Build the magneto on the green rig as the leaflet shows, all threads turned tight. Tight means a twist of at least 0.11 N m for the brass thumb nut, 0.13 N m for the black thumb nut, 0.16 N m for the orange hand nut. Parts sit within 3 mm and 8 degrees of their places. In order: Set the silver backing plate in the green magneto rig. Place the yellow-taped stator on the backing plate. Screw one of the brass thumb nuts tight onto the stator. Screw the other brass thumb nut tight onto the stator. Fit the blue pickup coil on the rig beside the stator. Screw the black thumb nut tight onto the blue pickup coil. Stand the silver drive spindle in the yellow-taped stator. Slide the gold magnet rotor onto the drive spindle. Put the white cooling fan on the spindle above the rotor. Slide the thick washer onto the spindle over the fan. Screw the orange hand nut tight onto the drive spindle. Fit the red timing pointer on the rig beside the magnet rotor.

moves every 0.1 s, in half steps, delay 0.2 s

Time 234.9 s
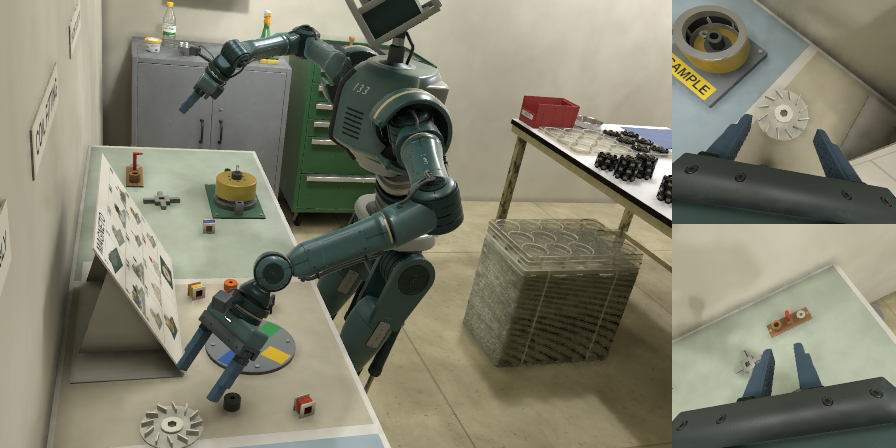C525 R413645715438579500499499600026e492599775 L467686472455580460433500574089e556612518

hold
hold
hold
hold
L490514494
L483528488499502498500
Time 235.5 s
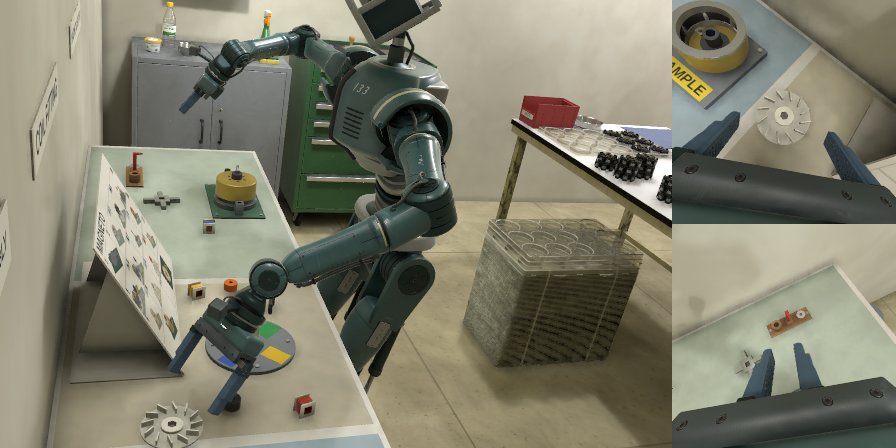C525 R413645715438579500499499600026e492599775 L466687471455580460433500574109e556613518

L479538484
L478540482
L479536484
L481532485
L487524486
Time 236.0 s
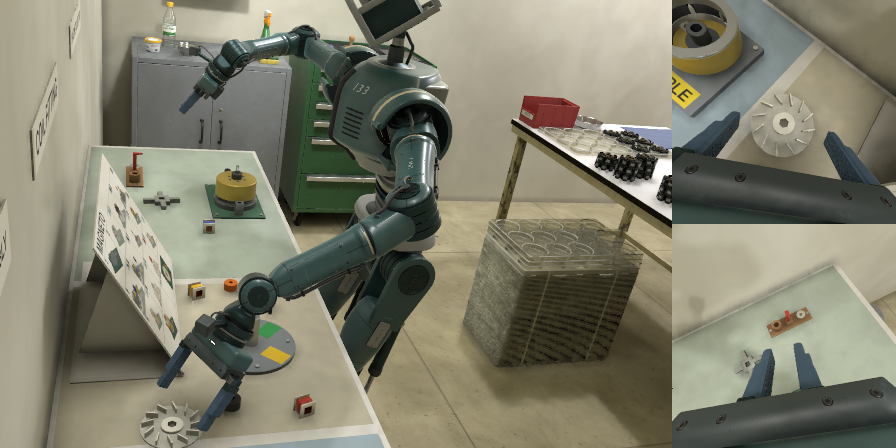C525 R413645715438579500499499600026e492599775 L461695468455580460433500575109e546618519

L490518489
hold
L497502499
hold
hold
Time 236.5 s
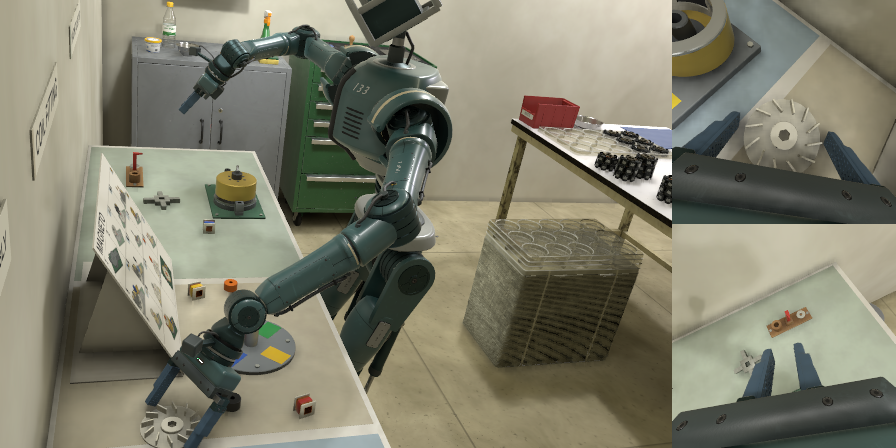C525 R413645715438579500499499600026e492599775 L458700465456580460433501575109e541621521

L500500500500500500460
L500500500500500500460
L500500500500500500460
L500500500500500500460
L500500500500500500490
L500500500500500500490
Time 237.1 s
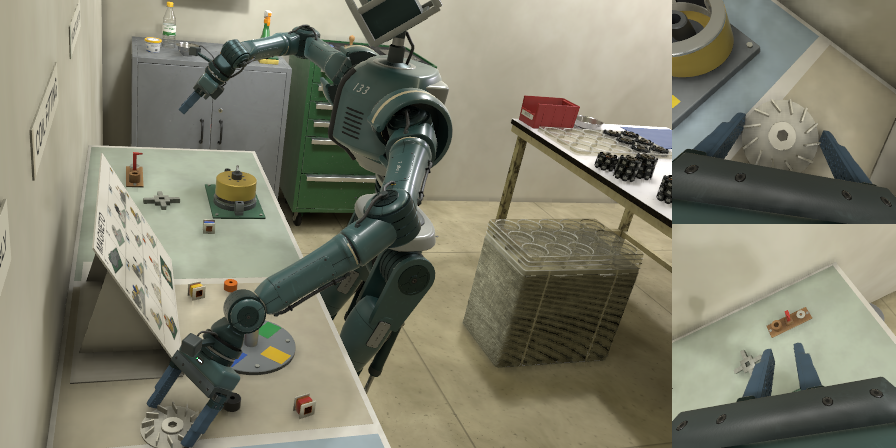C525 R413645715438579500499499600026e492599775 L458700465455580460433501575095e541621521

L500496500500500500490
L500478500
L500454500
L502424504
L502400513
L501398544502504499500
L501406575502506499500
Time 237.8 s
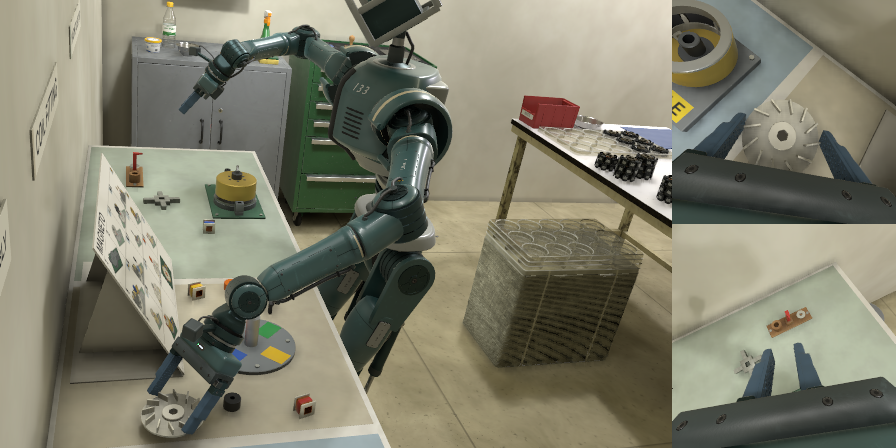C525 R413645715438579500499499600026e492599775 L458688466455580460433501575095e547615519

L502418597500506500500
L503426607500508500500
L503440616502508499500
L501450622502508499500
L503464625502510499500
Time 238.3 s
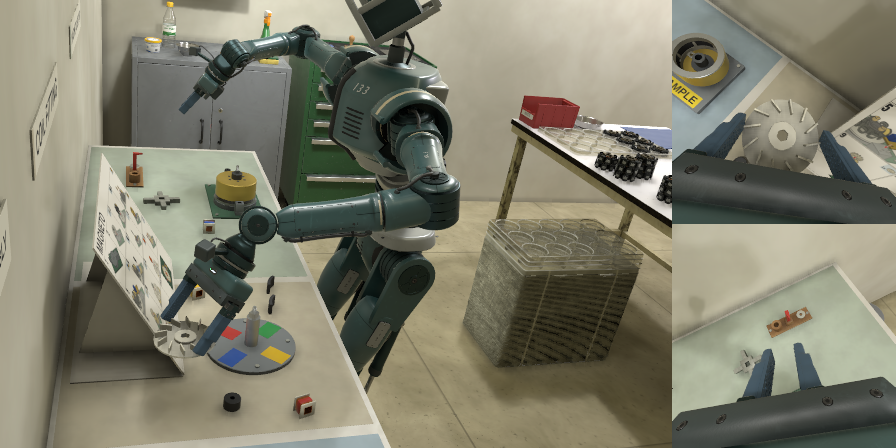C525 R413645715438579500499499600026e492599775 L459664488453580462437500578095e559608518

L503476630500510500500
L502490632500510500500e481496498
L502500632501508497500e463496498
L502502632501508497500
L502502632502510499500
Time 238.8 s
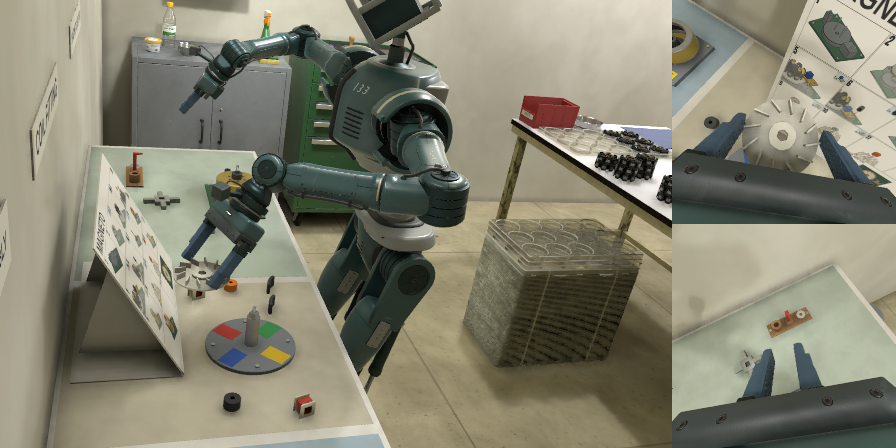C525 R413645715438579500499499600026e492599775 L459657522450580466444500583095e557607518

L502500632502510499500
L504502632500510500500
L503502630500510500500e409506518
L503502630500508500500
L502500628500508500500
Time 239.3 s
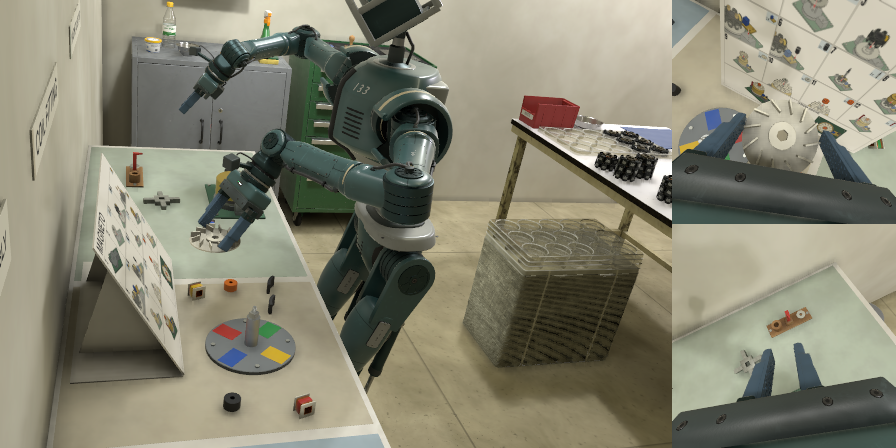C525 R413645715438579500499499600026e492599775 L459657558448580470451500587095e537610520

L503502630501510497500
L503504630501510497500e383514570
L503508630500508500500e383512585
L501510631500510500500e390506600
L502514628502510499500e402476605
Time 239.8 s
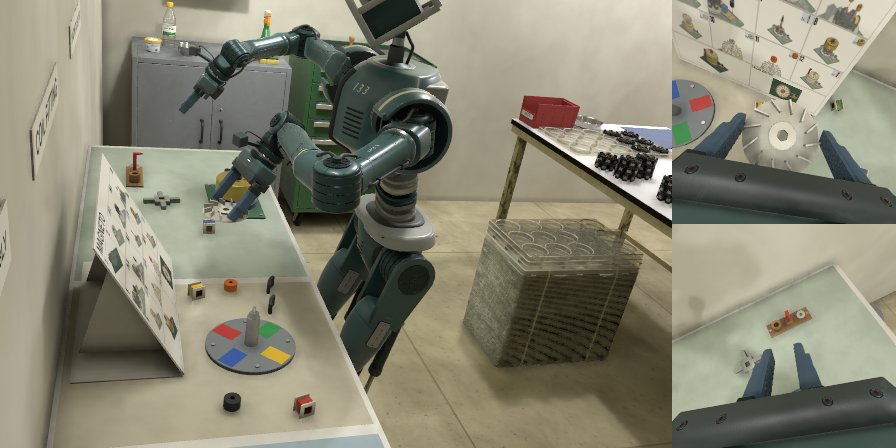C525 R413645715438579500499499600026e492599775 L460658593446580475458500591095e506613536

L502514619502508499500e416460607
L502514606500508500500e434464603
L502512583e455478582
L501508557500504500500
L500504529
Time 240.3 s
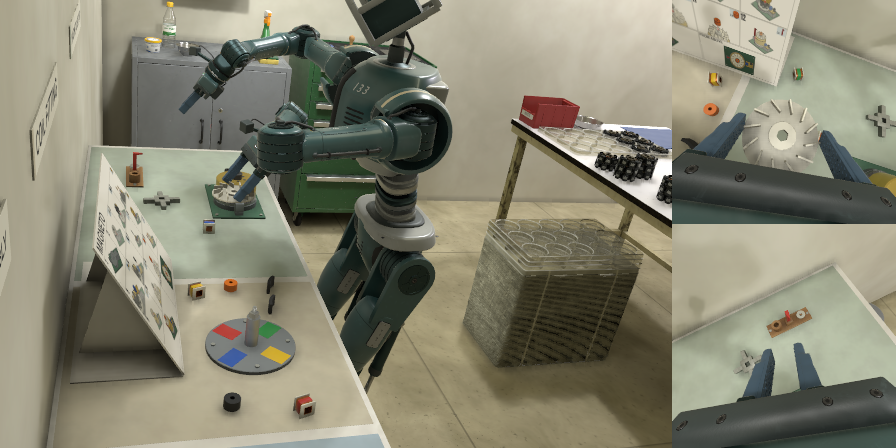C525 R413645715438579500499499600026e492599775 L460661624444580479465501594095e485607563

L501502511502502499500
hold
hold
hold
hold
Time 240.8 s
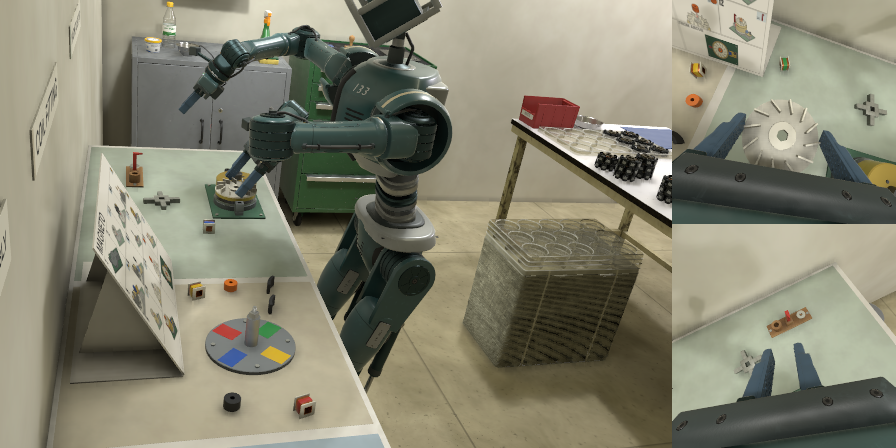C525 R413645715438579500499499600026e492599775 L460662630444580480466500594095e484607566

B500499500
B499495500
B498490500
B497486500
B496481500
B495477500
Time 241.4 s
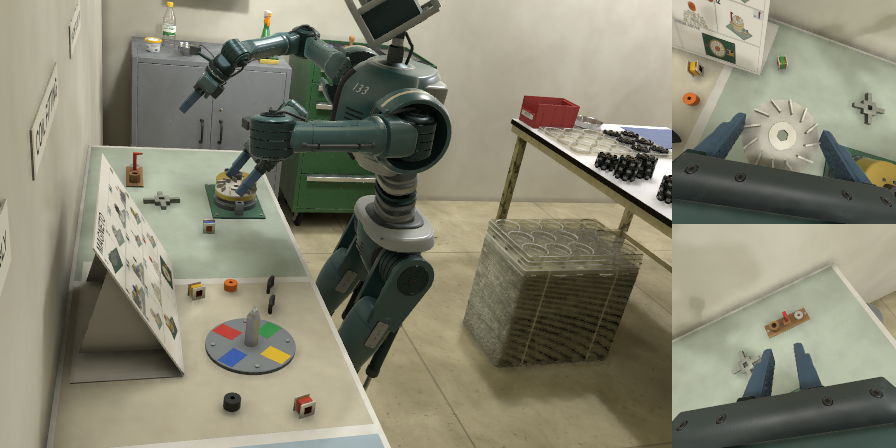C525 R413645719438579500499499600026e492599778 L460662634444580480466500594095e483607570

B494473501
B494470501
B493467500
B493465500
B493463500
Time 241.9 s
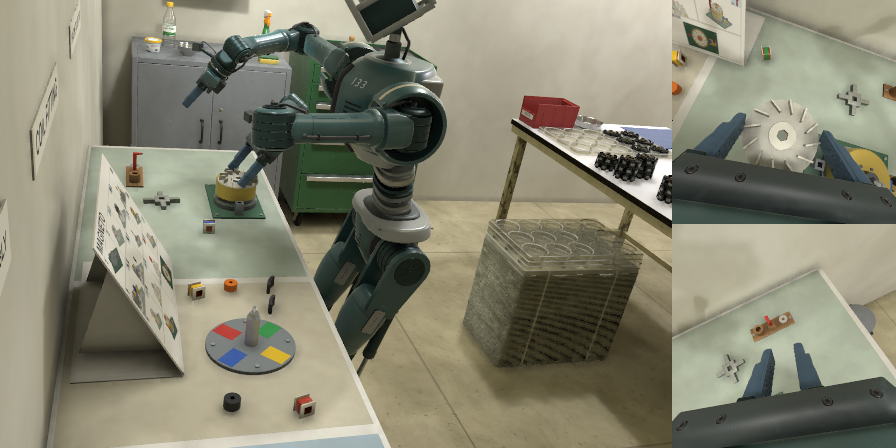C525 R412645734438579500499499600026e491599794 L459662649444580480466500594095e483607585

B493462501
B492463501
B492463500
B492464500
B493466500
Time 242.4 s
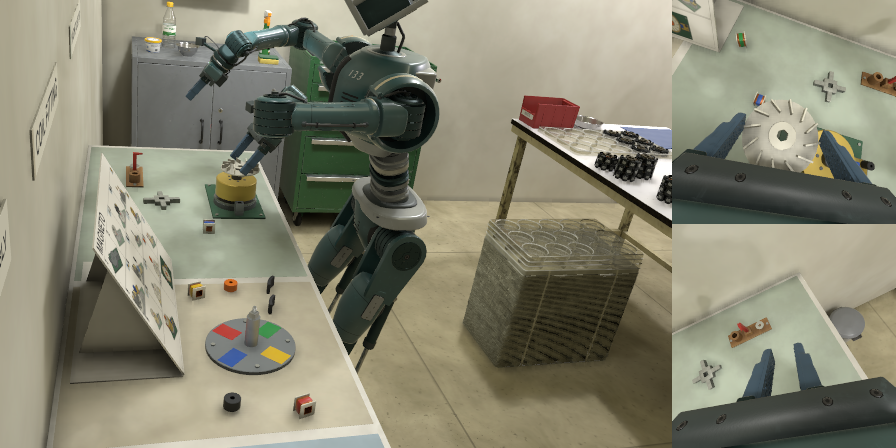C525 R411645754438579500499499600026e490599814 L458662669444580480466500594095e482607606

B494469500
B495472500
B495475501
B495479501
B496483500
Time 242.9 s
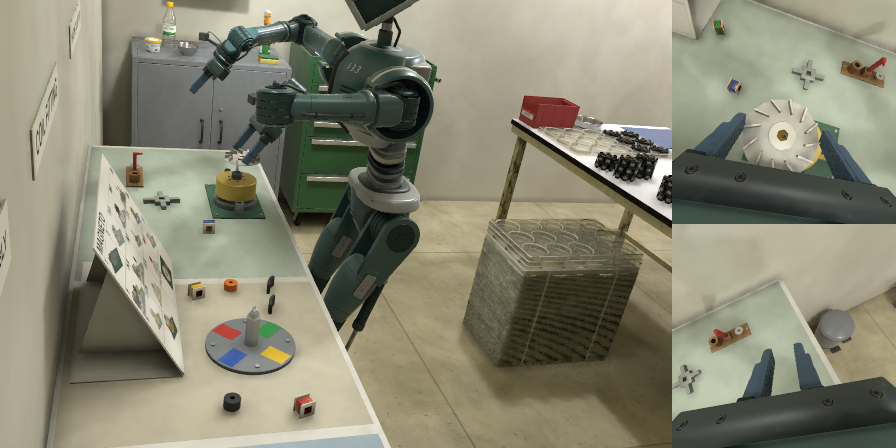C525 R410645771438579500499499600026e489599831 L457662686444580480466500594095e481607622

B498488500
B499493500
hold
hold
L495510498
